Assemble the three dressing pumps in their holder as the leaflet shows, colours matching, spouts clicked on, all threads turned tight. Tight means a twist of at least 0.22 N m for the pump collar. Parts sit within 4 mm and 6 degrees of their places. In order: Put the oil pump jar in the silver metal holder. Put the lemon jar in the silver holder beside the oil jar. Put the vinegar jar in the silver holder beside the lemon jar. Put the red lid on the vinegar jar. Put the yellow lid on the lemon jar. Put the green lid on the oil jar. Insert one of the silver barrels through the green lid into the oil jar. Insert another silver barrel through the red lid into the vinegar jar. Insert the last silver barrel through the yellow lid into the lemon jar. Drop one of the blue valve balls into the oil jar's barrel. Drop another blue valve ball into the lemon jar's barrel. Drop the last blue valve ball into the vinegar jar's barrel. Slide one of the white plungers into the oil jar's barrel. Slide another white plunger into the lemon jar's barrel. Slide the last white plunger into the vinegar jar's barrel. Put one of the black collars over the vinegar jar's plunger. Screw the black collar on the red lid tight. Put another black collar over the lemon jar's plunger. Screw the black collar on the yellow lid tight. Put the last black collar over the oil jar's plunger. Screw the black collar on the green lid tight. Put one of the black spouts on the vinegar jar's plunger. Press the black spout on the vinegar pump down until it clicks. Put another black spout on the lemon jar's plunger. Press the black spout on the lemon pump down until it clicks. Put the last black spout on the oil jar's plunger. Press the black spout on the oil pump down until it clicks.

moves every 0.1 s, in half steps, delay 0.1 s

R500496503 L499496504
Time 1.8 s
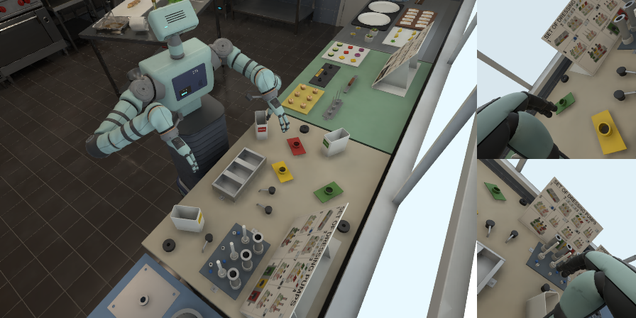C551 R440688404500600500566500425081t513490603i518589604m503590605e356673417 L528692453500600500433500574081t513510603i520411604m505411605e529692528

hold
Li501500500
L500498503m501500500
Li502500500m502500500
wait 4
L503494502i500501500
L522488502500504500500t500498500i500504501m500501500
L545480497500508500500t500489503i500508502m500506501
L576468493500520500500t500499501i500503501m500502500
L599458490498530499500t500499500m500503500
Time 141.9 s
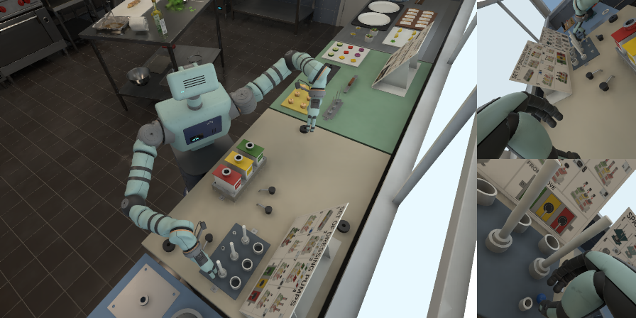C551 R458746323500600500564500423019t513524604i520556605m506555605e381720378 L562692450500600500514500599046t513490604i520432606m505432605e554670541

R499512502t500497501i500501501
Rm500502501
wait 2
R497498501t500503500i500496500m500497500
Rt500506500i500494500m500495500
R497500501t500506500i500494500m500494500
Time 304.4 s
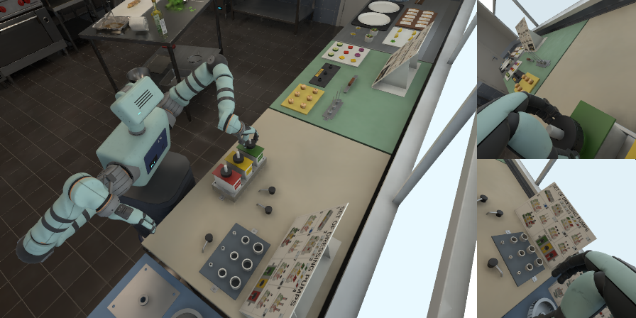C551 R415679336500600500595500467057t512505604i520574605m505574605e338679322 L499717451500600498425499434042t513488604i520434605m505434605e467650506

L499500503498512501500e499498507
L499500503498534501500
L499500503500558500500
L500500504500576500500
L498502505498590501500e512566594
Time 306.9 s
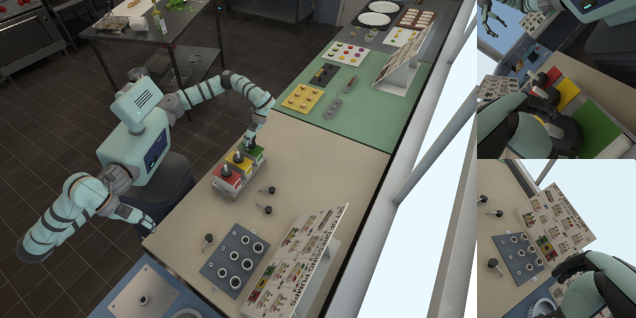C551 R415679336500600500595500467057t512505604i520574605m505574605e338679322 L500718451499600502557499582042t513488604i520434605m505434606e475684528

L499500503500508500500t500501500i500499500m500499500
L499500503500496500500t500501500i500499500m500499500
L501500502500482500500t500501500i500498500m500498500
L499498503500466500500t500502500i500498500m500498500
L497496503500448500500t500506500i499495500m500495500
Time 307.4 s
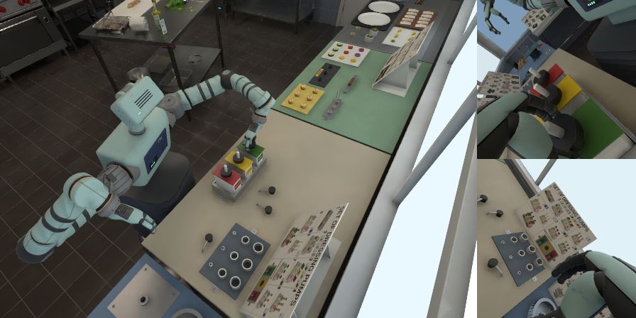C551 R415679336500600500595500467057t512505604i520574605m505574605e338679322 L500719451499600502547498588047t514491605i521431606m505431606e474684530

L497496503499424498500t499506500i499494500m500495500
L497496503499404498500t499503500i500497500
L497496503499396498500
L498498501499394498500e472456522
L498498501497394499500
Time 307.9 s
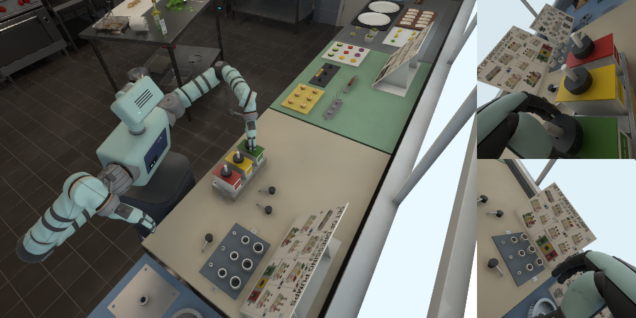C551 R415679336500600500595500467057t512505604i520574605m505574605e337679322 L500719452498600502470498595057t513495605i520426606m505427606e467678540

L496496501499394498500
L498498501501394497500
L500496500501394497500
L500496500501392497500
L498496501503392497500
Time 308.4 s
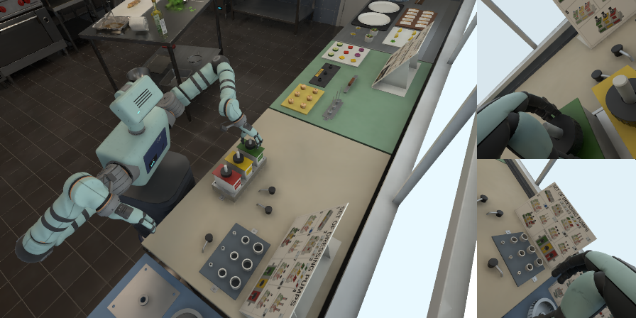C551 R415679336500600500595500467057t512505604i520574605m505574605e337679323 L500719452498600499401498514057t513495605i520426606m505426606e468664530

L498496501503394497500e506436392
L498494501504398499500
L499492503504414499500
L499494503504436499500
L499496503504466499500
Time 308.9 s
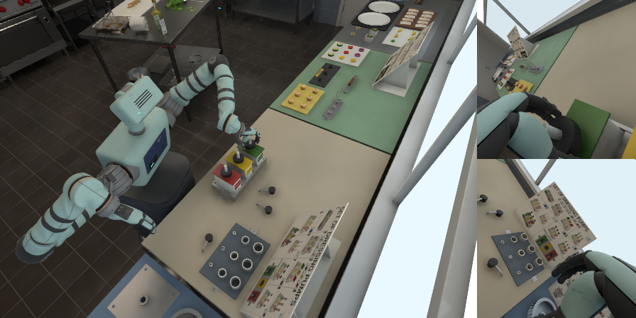C551 R415679336500600500595500467057t512505604i520574605m505574605e337679323 L500719451500600499424499435057t513495605i520426606m505426606e467650506

L499496503502490499500
hold
hold
L497494503t500498500i500502500m501503500
Lt500496500i500504500m501505500e494492496
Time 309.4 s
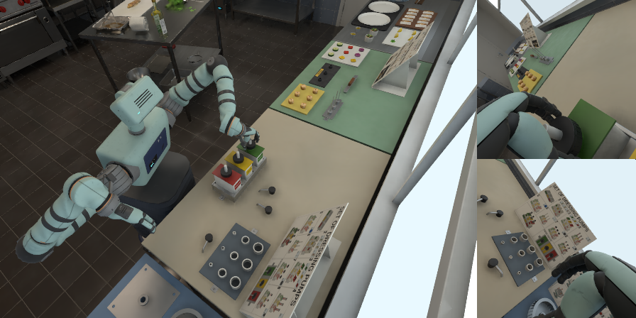C551 R415679336500600500595500467057t512505604i520574605m505574605e337679323 L500718451500600500427500431056t513495605i520427606m505427606e466649504

Lt500496500m500505500
L498496501500502500500t500496500i500504500m500505500e495494493
Lt500496500i500505500m500506500
L497498503500504500500t500496500m500501500
L497498503500506500500t500501500i500505500m500500499
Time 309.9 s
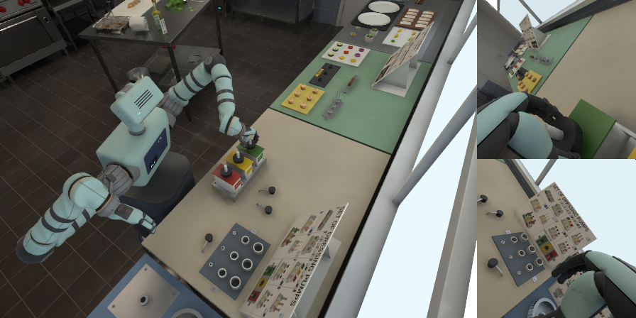C551 R415679336500600500595500467057t512505604i520574605m505574605e338679322 L500718451500600500426500432046t513491605i520433606m505433606e465647503

L499498503500508500500t500497500i499502500m500503499
L499498503500514500500t500490499i499505499m500508498
L497498503498522501500t500481498i499508499m500510498
L497498503498540501500t500480497i499509499m500510498
L499498503500558500500t500479496i499510498m500511497
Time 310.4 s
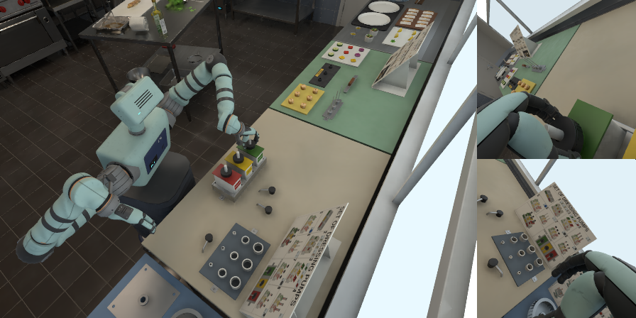C551 R415679336500600500595500467057t512505604i520574605m505574605e338679322 L499718451500600500416500445043t514490605i520434605m505435605e466649507

L499498503500580500500
L497498503498598501500e510570600
L497498503498604501500
L497498503497606499500
L497498503498608501500
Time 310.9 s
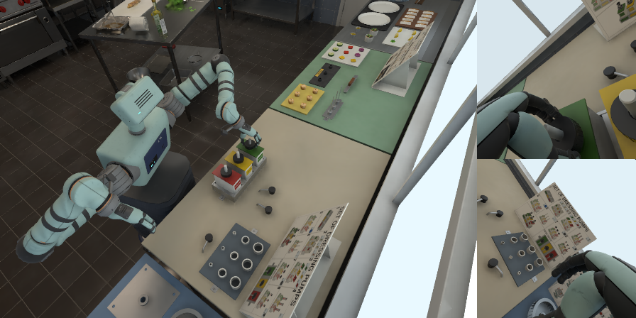C551 R415679336500600500595500467057t512505604i520574605m505574605e337679322 L499718451500600501404499527042t514489605i520435605m505435605e467663529

L497498503498608501500
L499498503496606501500
L500498504496606501500
L500496504498606501500
L501496502499606503500
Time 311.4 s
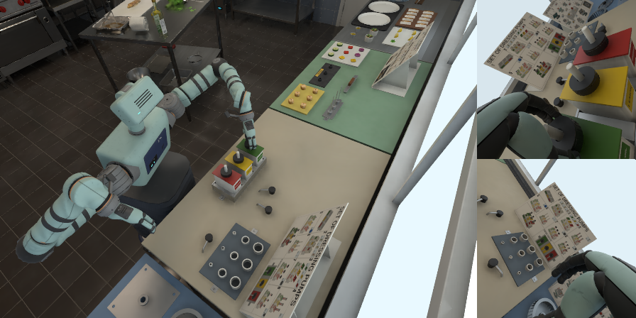C551 R415679336500600500595500467057t512505604i520574605m505574605e337679322 L499718452501600501483499599042t514489604i520434605m505435605e466677541

L500498500499600503500
L498498501499588503500e537522446
L498496501499568503500t499481497i499510499
L497496499498548501500
L498498501500526500500
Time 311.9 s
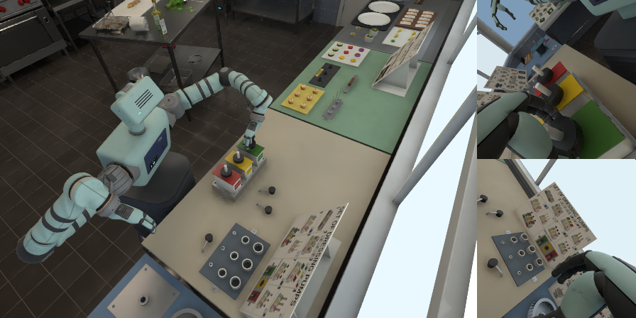C551 R415679336500600500595500467057t512505604i520574605m505574605e338679322 L499718452500600499554501584042t514489605i520435605m505435605e474683531

hold
hold
hold
hold
hold
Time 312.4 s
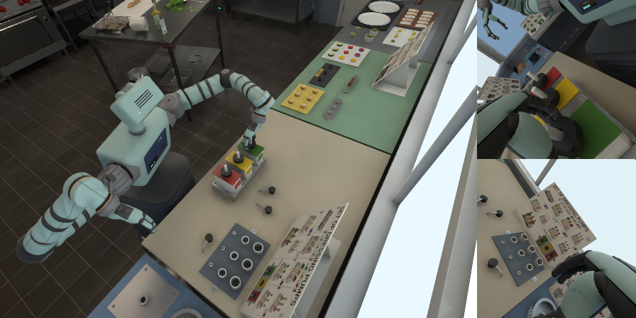C551 R415679336500600500595500467057t512505604i520574605m505574605e337679322 L499718452500600500557500582042t513489605i520435605m505435605e474683530

L498496501500506500500t499485498i499507499m500508498
L498496501500508500500t500495500i500502500m500503500
L498496501500496500500t500501500i500499500m500499500
L497496503500482500500t500501500i500499500m500499500
L497496503500464500500t500501500i500498500m500498500
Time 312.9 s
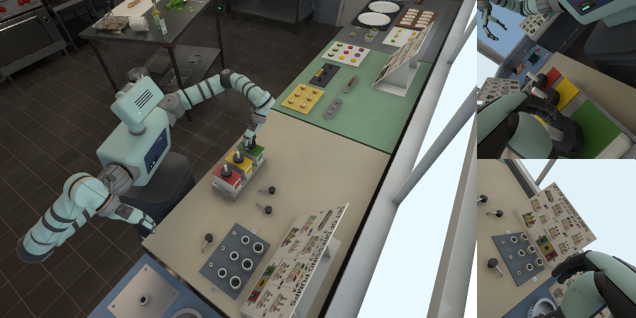C551 R415679336500600500595500467057t512505604i520574605m505574605e338679322 L499718452500600500556500583045t513491605i521433605m505433605e475683529

L497498503500448500500t500502500i500498500m500498500
L499498503500424500500t500505500i500494500m500494500
L499498503500404500500t500504500m500494500e462466545
L497498503500396500500t500502500
L496496501499394498500m500499500
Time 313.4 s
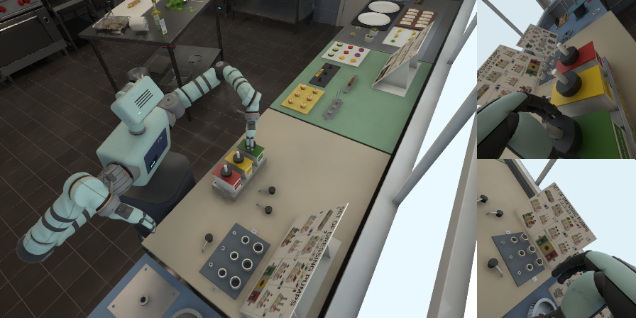C551 R415679336500600500595500467057t512505604i520574605m505574605e337679322 L499719452499600501480499598056t513495605i521427605m506426605e466676541

L497496499499394498500i499499500
L498496501500394500500
L498498501500392500500
L500498500501392497500
L500496500501394497500
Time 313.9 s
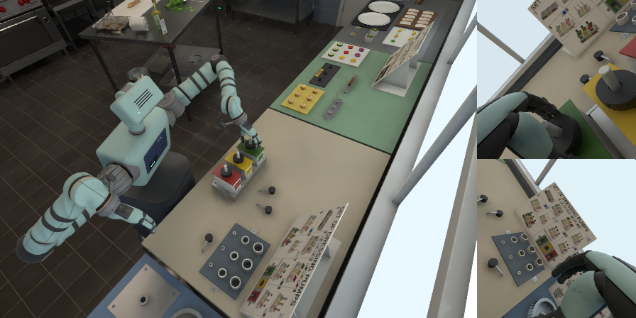C551 R415679336500600500595500467057t512505604i520574605m505574605e338679322 L499719452499600500406499534057t513495605i520426605m506426606e466665534

L498496501501394497500e513440404
L499496503504392499500
L499494503504396499500
L498494501504414499500
L499496503504436499500
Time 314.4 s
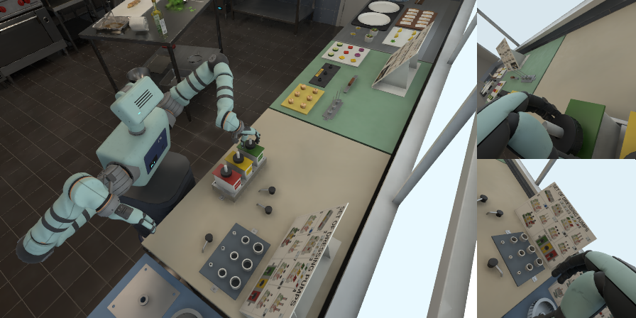C551 R415679336500600500595500467057t512505604i520574605m505574605e338679322 L499718452499600499418499443057t513495605i520426605m506426606e466650509

L500496504502466499500
L499496503502490499500
hold
L497496503
Lt500498500i500502500m500503500
L499496503t500496500i500504500m500505500
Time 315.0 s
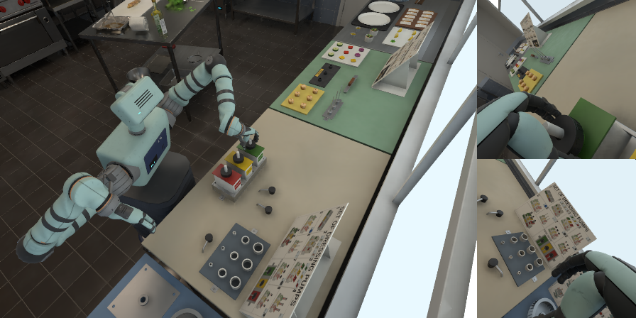C551 R415679336500600500595500467057t512505604i520574605m505574605e338679322 L499718452500600500427500431057t513495605i520426605m506426606e465648504

L500496500i500504500m500505500
Lt500496500i500504500m500505500
L499498503500502500500t500496500i500505500m500505500
L499498503t500496500m500500499
L498498501498504501500t499501500i500505500m500499500
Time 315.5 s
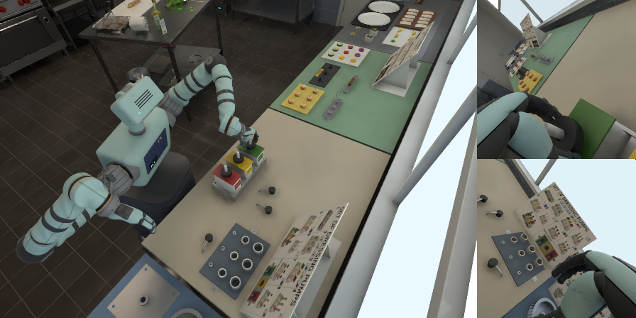C551 R415679336500600500595500467057t512505604i520574605m505574605e338679322 L499718452500600500427500432045t513491605i520433606m505433606e465648504

L498498501498506501500t500496500i500501500m500503500
L499498503500508500500t500488499i500505499m500507499
L499498503500514500500t501480497i499508499m500510498
L499498503500524500500t501480497i499508499
L499498503499540498500t501480496i499510498m500511497
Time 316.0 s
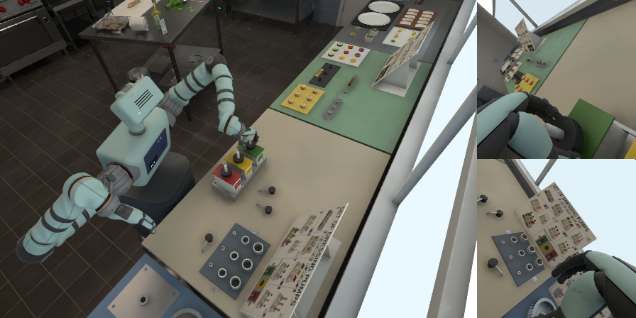C551 R415679336500600500595500467057t512505604i520574605m505574605e338679322 L499718451500600500420500439042t513489605i520434605m506434605e466650507

L499498503499558498500
L497498503498580501500
L497498503499598503500
L498498505498604501500
L497498503498606501500
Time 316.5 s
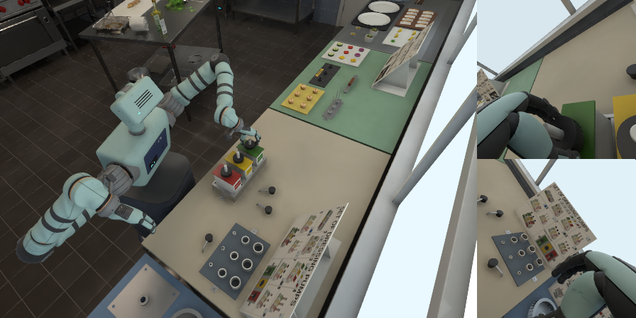C551 R415679336500600500595500467057t512505604i520574605m505574605e338679322 L499718451499600500400499497042t514489604i520434605m506434605e468659524

L497498503498608501500
L497498503498606501500
L497498503498606501500
L499498503496606501500
L499498503496606501500
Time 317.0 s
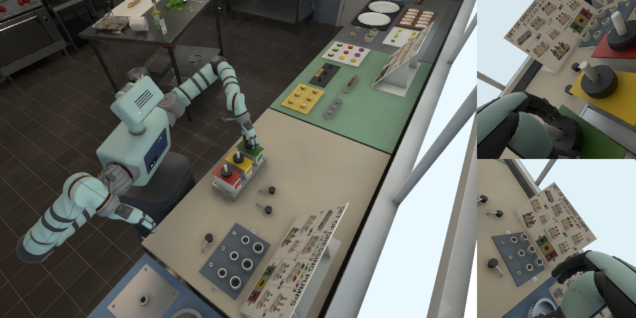C551 R415679336500600500595500467057t512505604i520574605m505574605e338679322 L499719452500600502454499589042t514489604i520434605m506434605e465675542

L499498503498604501500
L500496500499588503500
L500496500499570503500t499480497e530518458
L498498501499554503500
L496496501499542503500
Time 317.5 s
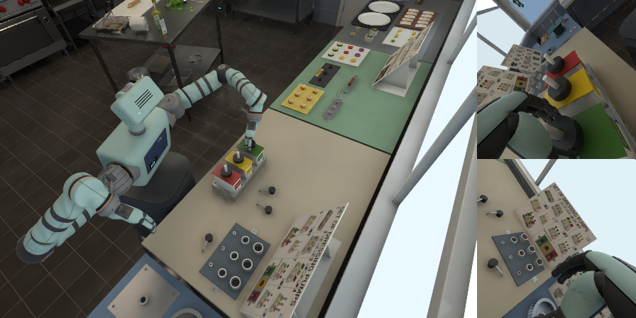C551 R415679336500600500595500467057t512505604i520574605m505574605e338679322 L499719452501600500530500596042t514489604i520434605m506434605e471681536

L496496501500524500500
L498498501
hold
hold
hold
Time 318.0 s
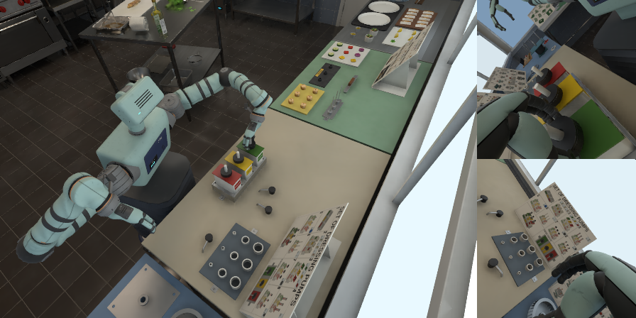C551 R415679336500600500595500467057t512505604i520574605m505574605e338679322 L499719452500600500548500588042t513489605i520434605m506434605e473682532

L498496501500504500500t499485498i500507500m500508499
L498496501500508500500t500495500i500502500m500503500
L499498503500498500500t500501500i500499500m500499500
L499498503500482500500t500501500
L497496503500464500500t500502500i500498500m500498500
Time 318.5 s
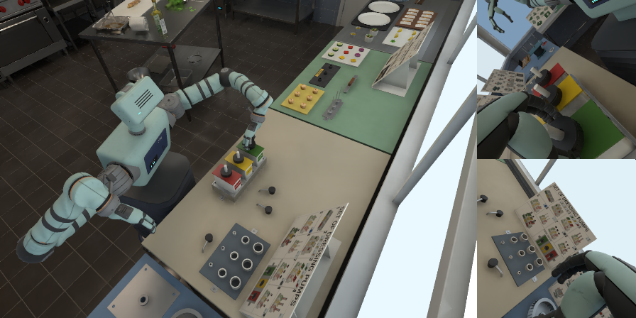C551 R415679336500600500595500467057t512505604i520574605m505574605e338679322 L499719452500600500547500588045t513491605i520433605m506433606e473682533

L499498503500448500500t500502500i500498500m500498500
L499498503500424500500t500505500i500494500m500495500
L499498503500404500500i500494500m500495500e464460538
L496496501500396500500t500502500i500497500
L496496501500394500500i500499500
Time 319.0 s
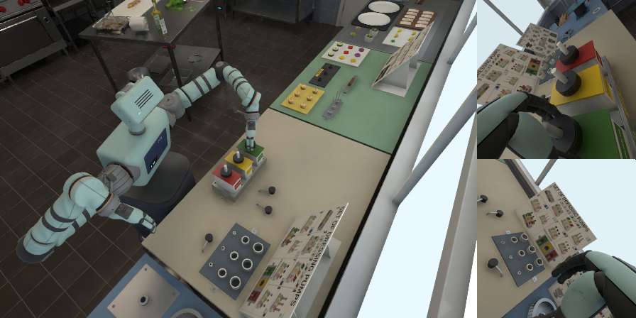C551 R415679336500600500595500467057t512505604i520574605m505574605e337679322 L499719452500600501480499598056t513495605i520427605m506427606e465674542

L496496501499394498500
L497496499499394498500
L499496498499394498500
L500498500501392497500
L499496503504392499500
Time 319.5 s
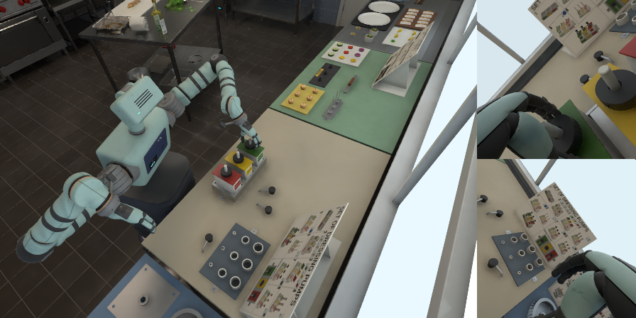C551 R415679336500600500595500467057t512505604i520574605m505574605e338679322 L499719452499600499406499534056t513495605i520426605m506426606e466664532

L498494501504394499500
L498496501504398499500
L499496503504406499500
L499494503504428499500
L499494503502452499500
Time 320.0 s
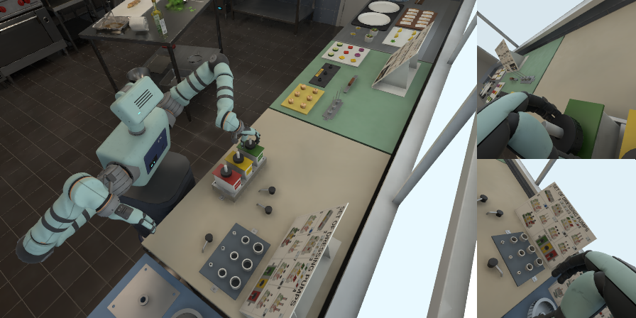C551 R415679336500600500595500467057t512505604i520574605m505574605e338679322 L499719452499600499417499444056t513495605i520426605m506426606e466650508

L499496503502474499500
hold
hold
L497498503
Lt500498500i500503500m500503500
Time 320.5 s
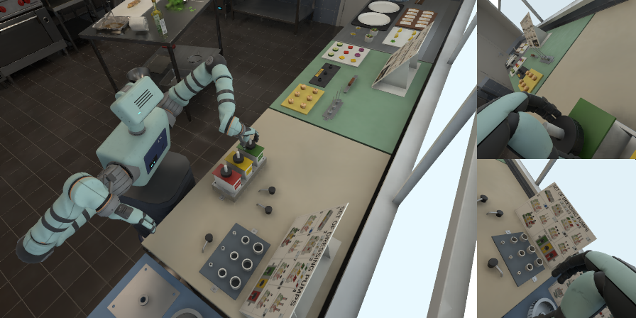C551 R415679336500600500595500467057t512505604i520574605m505574605e338679322 L499719452500600500427500431056t513495605i520426605m506426606e466648504

L498496501t500496500i500505500m500505500
L500496500i500505500m500505500
Lt499496500i500505500m500505500
L499500503500502500500t499497500i500505500m500505500
L498500501t500496500i500505500m500506500
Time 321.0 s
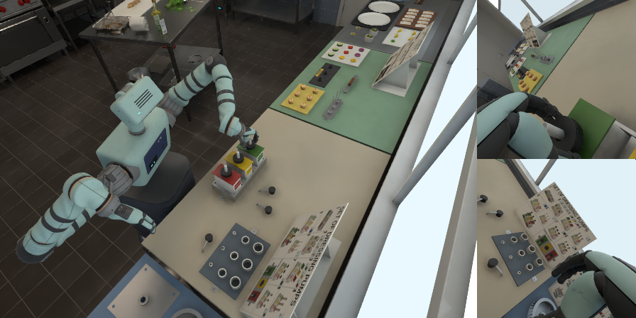C551 R415679336500600500595500467057t512505604i520574605m505574605e338679322 L499718452500600500427500431046t513491605i520432605m506432606e466648504

L498500501498504501500t500498500i500501500m500502500
L498498501498506501500t501490499i499503500m499504499
L499498503500508500500t501482497i499507499m499507497
L499500503499514498500t501481497i499509499m500509497
L499498503499524498500t501480496i499511498m500511497
